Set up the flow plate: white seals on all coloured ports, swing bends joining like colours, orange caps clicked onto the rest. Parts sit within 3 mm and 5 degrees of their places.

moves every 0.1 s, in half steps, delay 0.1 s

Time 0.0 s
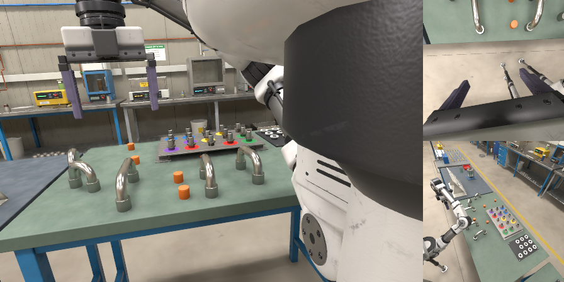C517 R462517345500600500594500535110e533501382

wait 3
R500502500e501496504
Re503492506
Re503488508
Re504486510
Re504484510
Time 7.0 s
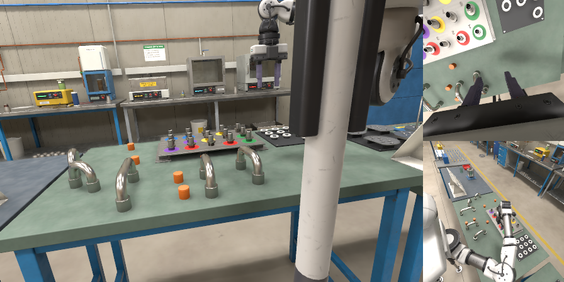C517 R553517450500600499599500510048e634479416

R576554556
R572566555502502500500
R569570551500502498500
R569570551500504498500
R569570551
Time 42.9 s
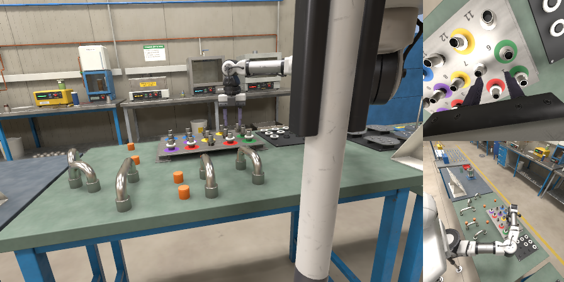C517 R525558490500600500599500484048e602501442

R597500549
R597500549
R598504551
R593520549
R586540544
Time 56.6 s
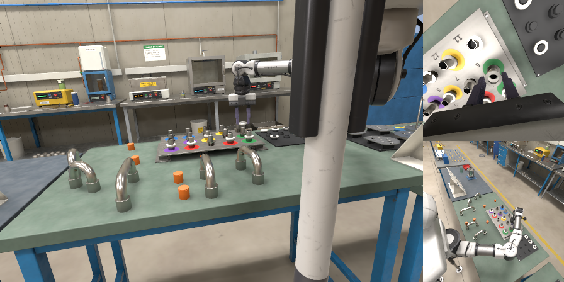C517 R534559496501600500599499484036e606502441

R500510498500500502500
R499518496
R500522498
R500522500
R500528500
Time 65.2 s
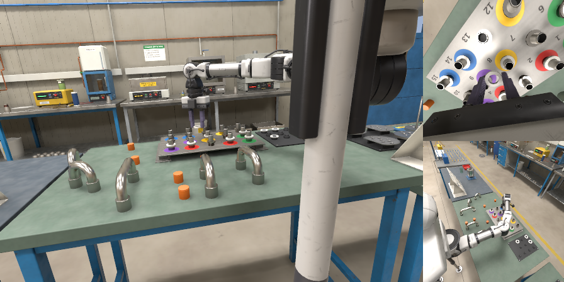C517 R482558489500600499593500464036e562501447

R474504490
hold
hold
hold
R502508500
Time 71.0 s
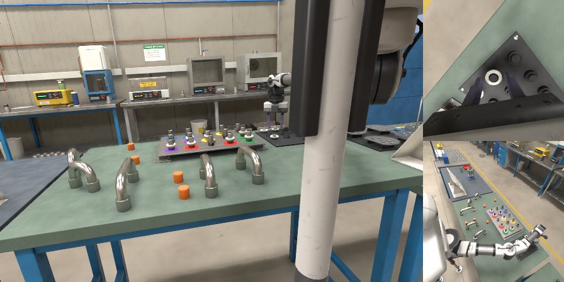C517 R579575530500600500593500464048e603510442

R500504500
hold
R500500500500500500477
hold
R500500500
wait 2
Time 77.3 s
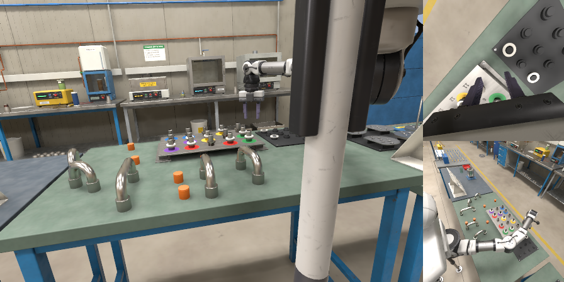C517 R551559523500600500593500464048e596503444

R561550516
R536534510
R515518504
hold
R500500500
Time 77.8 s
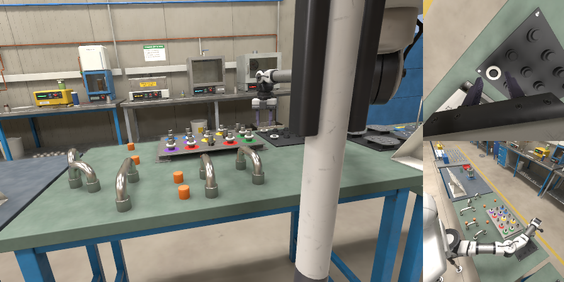C517 R564569527500600500593500464048e600508443

hold
R500506502
R500520502
R500530500
R500528500
R500520500
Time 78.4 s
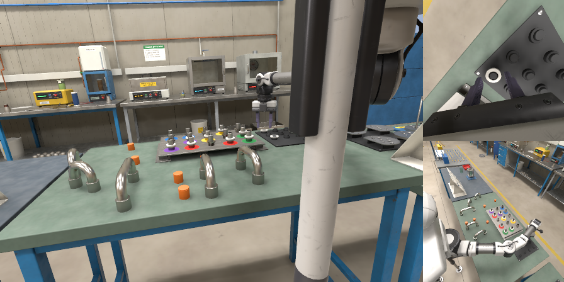C517 R564573527500600500593500464048e599509443

R500512500
R500508500
hold
hold
R500498500500500498477
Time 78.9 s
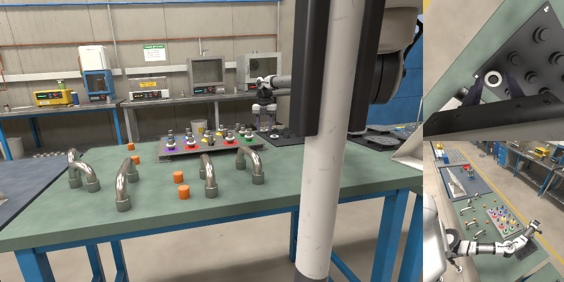C517 R564576527500600500593500464048e599511443

hold
hold
hold
hold
hold
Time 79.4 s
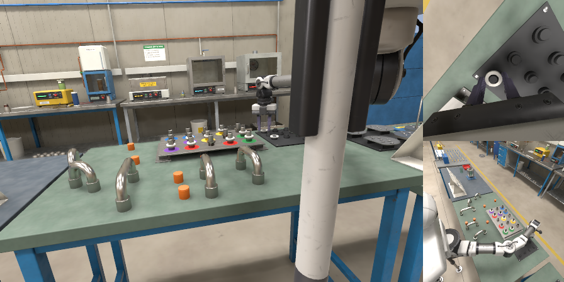C517 R564576527501600500593499464036e599511443

R500498500
R500488500
R500472500
R498450500
R498432498
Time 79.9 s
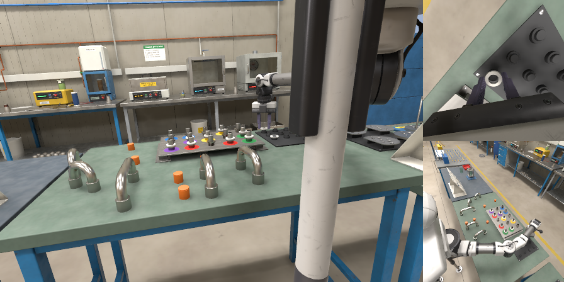C517 R564572527501600500593499464036e599510443

R500422498
R502424500
R500440500
R500460500
R500480500
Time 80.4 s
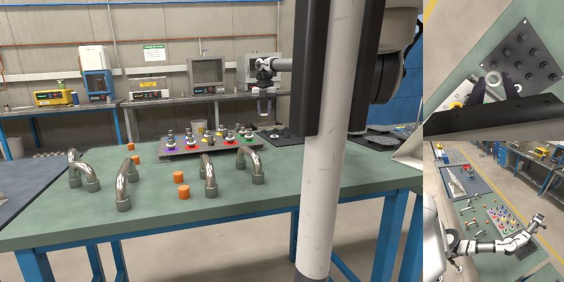C517 R564555527501600500593499463036e599501443

hold
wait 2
B500501500
B500504500
B500509500
B500515500
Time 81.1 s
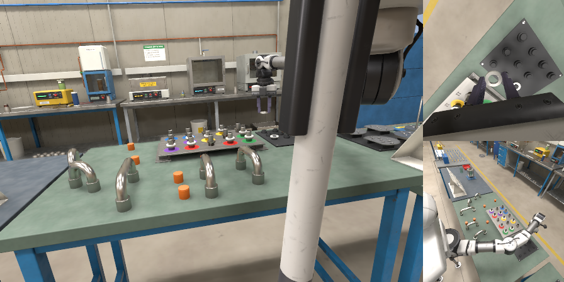C517 R564553527501600500593499463036e598499443

B500520500
B500524500
B500528500
B500532500
B500536500
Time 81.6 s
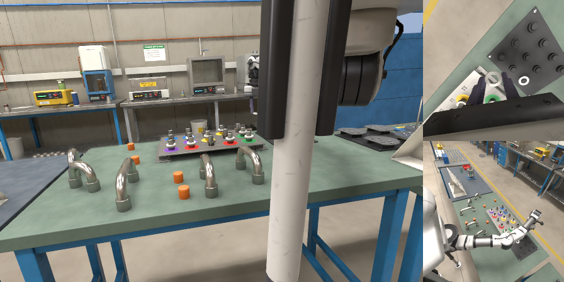C517 R553553525501600500593499463036e588499441

B500539500
B500542500
B500543500
B500545500
B500545500
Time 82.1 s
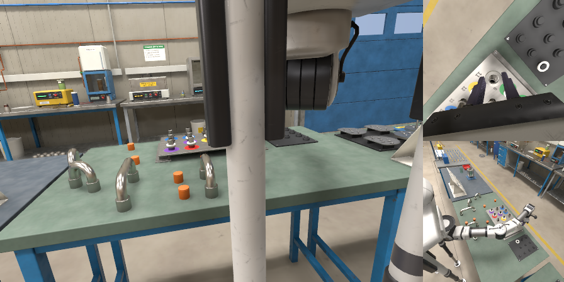C517 R533553522501600500593499463036e568499438

B501546500
B501545500
B500545500
B500543500
B500542500
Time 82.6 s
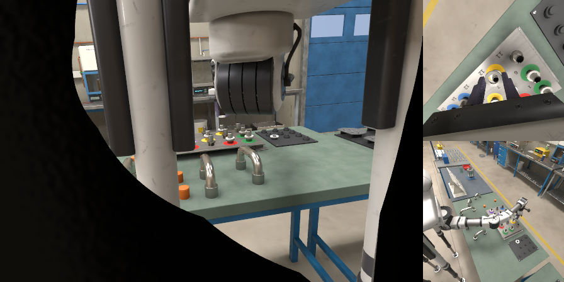C517 R510553518501600500593499463036e545499434

B500539500
B500536499
R500500500 B500532500
B500528500
B500524500
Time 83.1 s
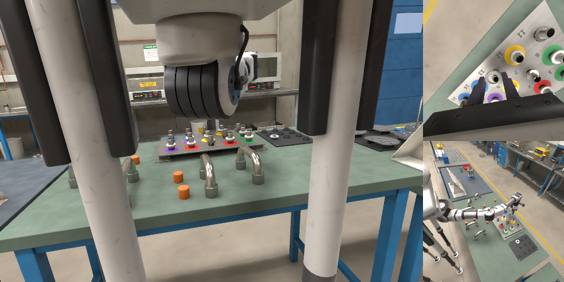C517 R491553515501600500593499463036e525499431

B500519500
B500515500
B500510500
hold
hold
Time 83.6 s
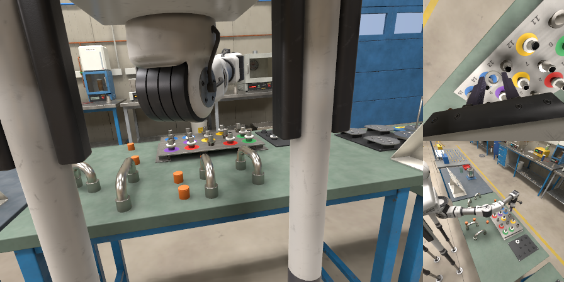C517 R482553513501600500593499463036e516499430

hold
R493500493
R479502485
R465510471
R458518464
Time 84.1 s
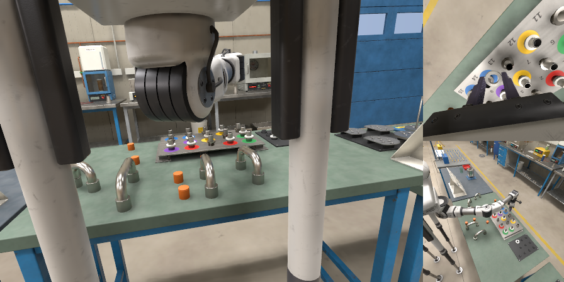C517 R480553512501600500593499463036e517499429

R462526468500500502500
R472526478
R488518488
hold
R500500500
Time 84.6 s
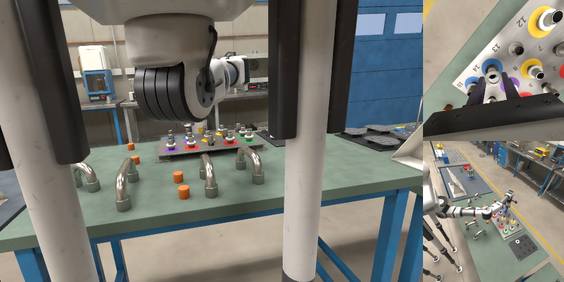C517 R472559505500600501593500463036e520502428

hold
hold
R497502505
R495506507
R495510507
R498512502
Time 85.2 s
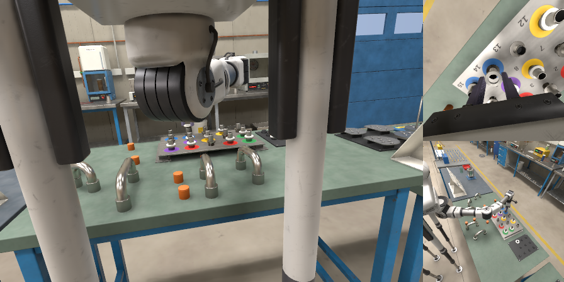C517 R471559506500600500593500463036e519502429

R500516500
R500520500
R500528500
R500534500
R500530500
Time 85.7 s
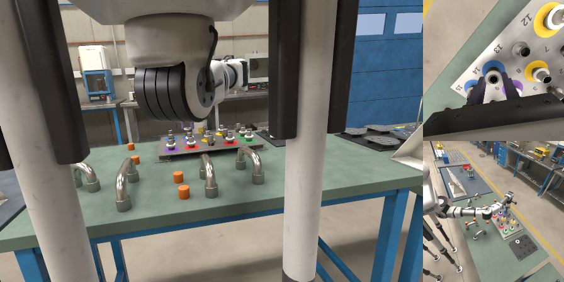C517 R471564506500600501593500463036e519504429

R500518502
R500508500500500500500
hold
hold
R500502500498500500512
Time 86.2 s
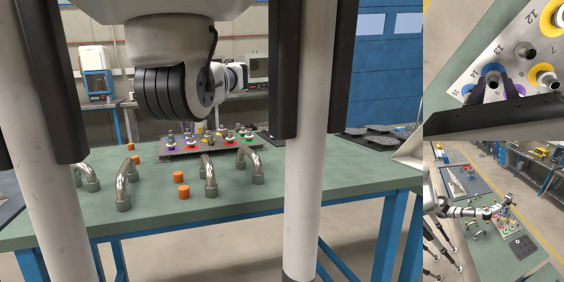C517 R471568506500600501593500463036e519506429

hold
hold
hold
hold
hold
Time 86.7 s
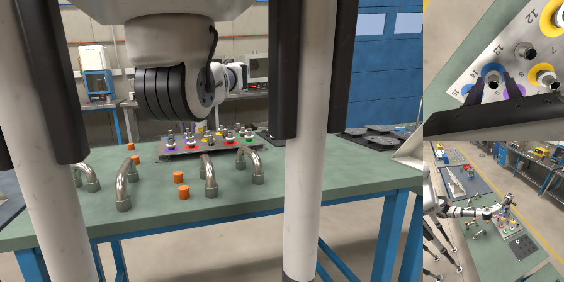C517 R471568506500600500593500463048e519507429

R500490500
R500472500
R502456500
R504448499
R522460498500502500500
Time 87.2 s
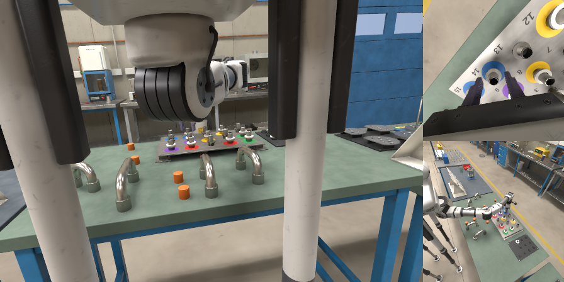C517 R471563506500600500593500463048e519504429

R554480497500504500500
R586496494500508500500
R606500491500510500500
R616500489500510500500
R618500489500510500500
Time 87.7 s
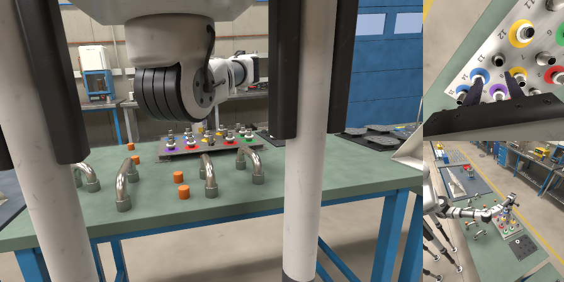C517 R487558505500600500591500459048e529501424

R618500489500510500500
R618500489500510500500
R620500490500510500500
R618500491500512500500
R618500489500512498500
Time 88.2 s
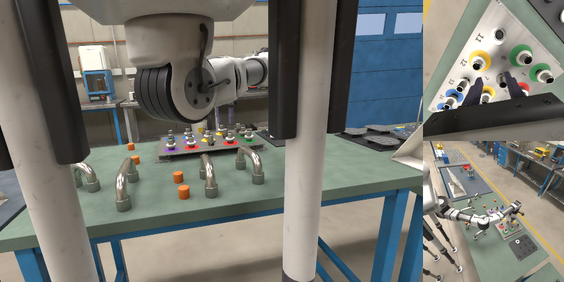C517 R517558502500600500587500451048e544501415

R618500489500510498500
R618502489500510500500
R618504489500510500500
R614516489500510500500
R608536490500510500500
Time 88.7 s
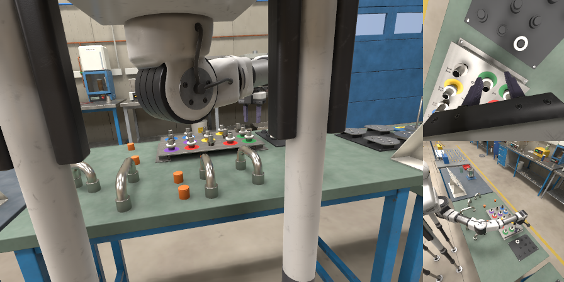C517 R548558500500600500582500443048e551502409

R590552491500508498500
R568552495500506498500
R542538497
R518518499
hold
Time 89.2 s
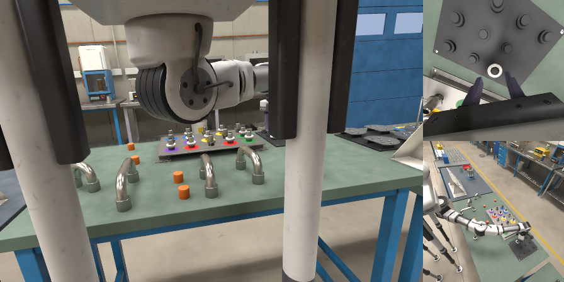C517 R568569498500600500578500438048e551507409

R500500500
hold
R500508500
R502522502
R502530502
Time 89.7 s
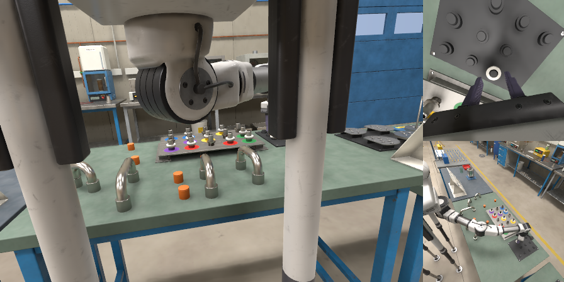C517 R569570498500600500579500438048e551508409

R502528502
R500520500
R500514500
hold
hold
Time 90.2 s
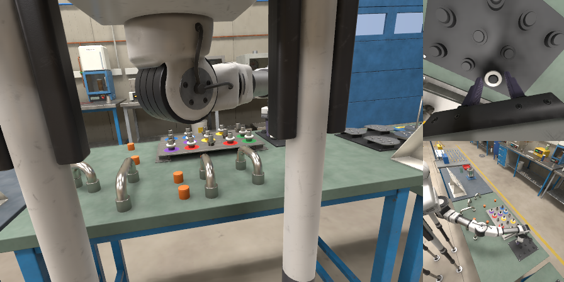C517 R569576498500600500578500438048e550511410

hold
R500500500500502500477
hold
R500500500500500500500
hold
hold
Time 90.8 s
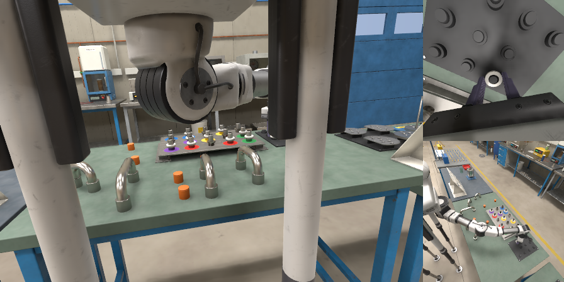C517 R569576498500600500578500438036e550511410

hold
R498490500
R496474501
R480450501
R456430501
R429424502
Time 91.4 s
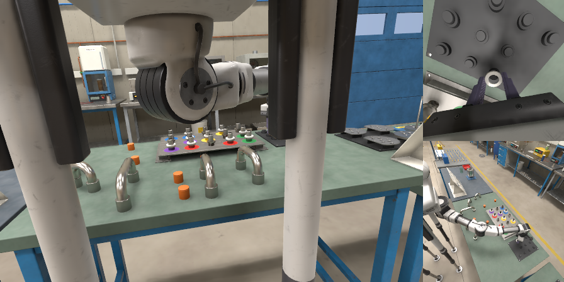C517 R568571498500600500578500438036e551508409

R409438503
R395462505
R390482506
R385496505
R383500505e481504517
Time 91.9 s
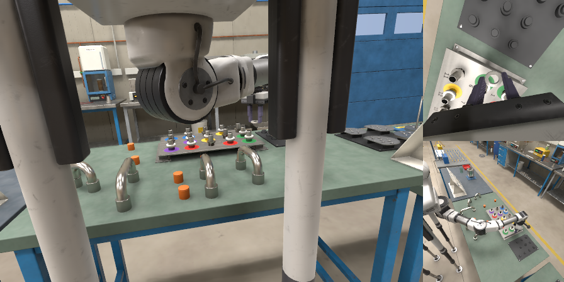C517 R545558499501600500578500438036e551501408

R385500505e477508520
R385502505
R386500507
R385500505
R385500505
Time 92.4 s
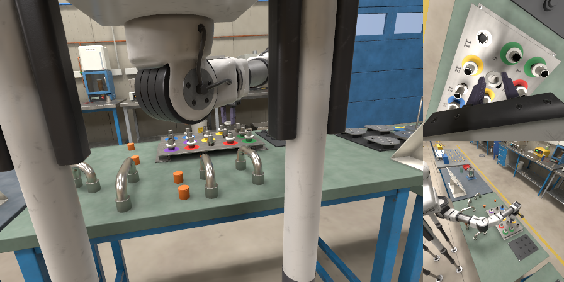C517 R515558500500600500578500438036e545502414

R385500505
R383500505
R385500505
R385500505
R386500507
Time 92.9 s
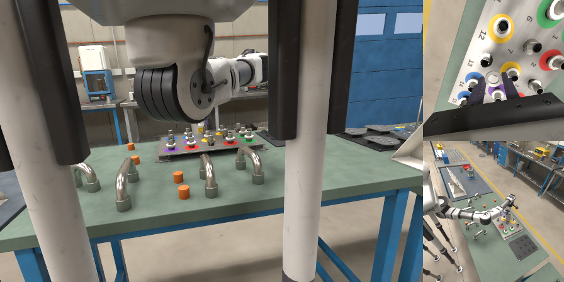C517 R485558501500600500578500438036e532501423

R385500505
R387500504
R403502504
R428504504
R458504501
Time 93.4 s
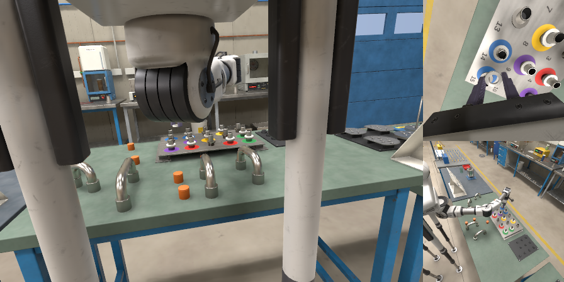C517 R457558502501600500578500438036e513501431

hold
R498500500
hold
hold
hold
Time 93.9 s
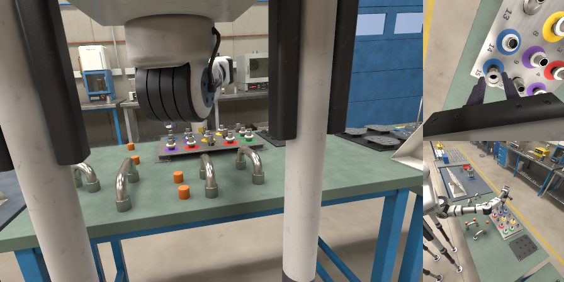C517 R452559503500600500578500438036e509501432

R500510500
R500518500
R500524500
R500522500
R500528500
R500532500
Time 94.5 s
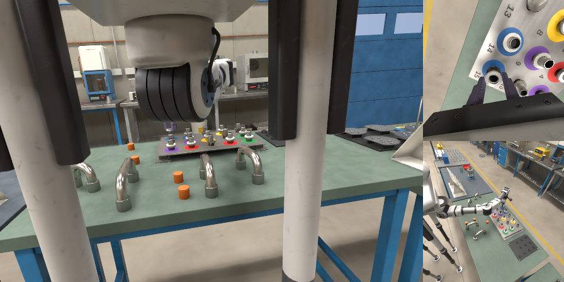C517 R452563503500600500578500438036e509503432

R500528500
R500518500
R500508500
hold
hold
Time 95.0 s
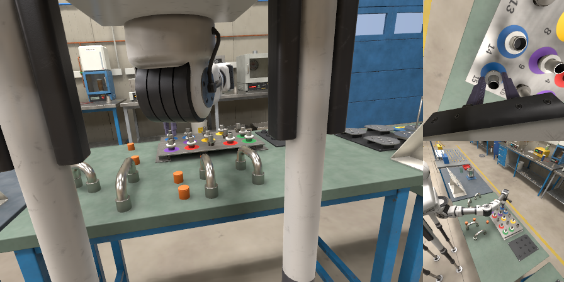C517 R452568503500600500578500438036e509506432

R500502500500500500512
hold
hold
hold
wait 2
R500490500
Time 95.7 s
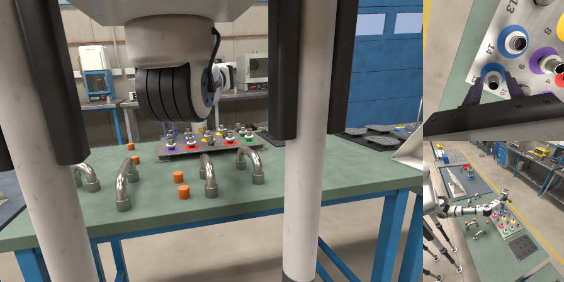C517 R452569502500600500578500438048e509506432

R500474500
R500456500
R498448498
R481458497500500500495
R456478493
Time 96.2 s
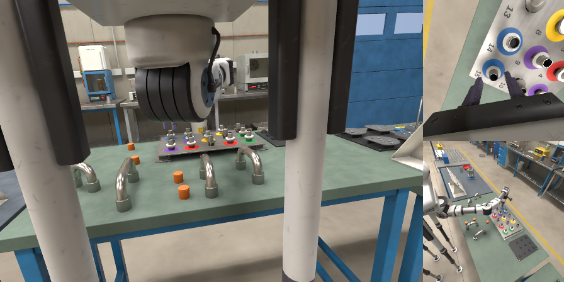C517 R451560502500600500578500438048e509502432

R427496486
R404500481
R391500480
R387500480
R391512480
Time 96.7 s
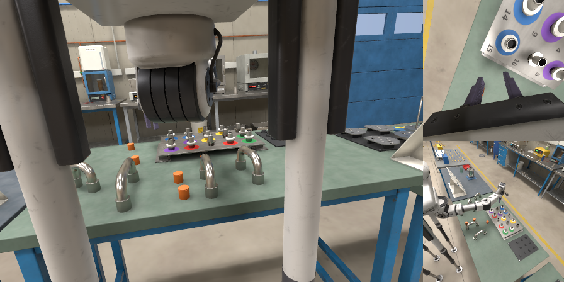C517 R430558498500600500578500438043e496501434

R395530479
R412542482
R435546488
R463534494
R483518497
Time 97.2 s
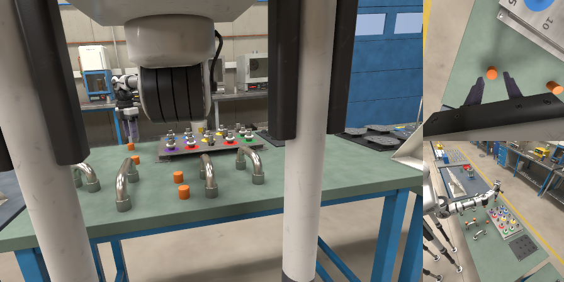C517 R408567494501600500578500438043e476505433

hold
hold
hold
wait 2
R498498500
hold
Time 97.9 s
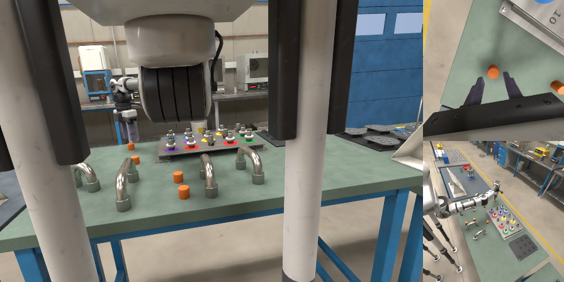C517 R407568494500600501578500438043e474506433

hold
hold
R502520502
R504538501
R502542500498500500500
R500534500
